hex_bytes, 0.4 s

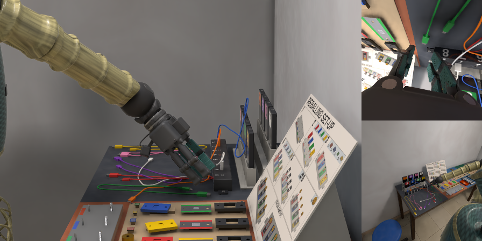R 38 456 1384, 66 73 -19, 28 0 96, 42. Base. Camera 521, -1 23 97, 100 3 0

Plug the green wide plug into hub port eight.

8237ED80D7797AD76DA06800800800
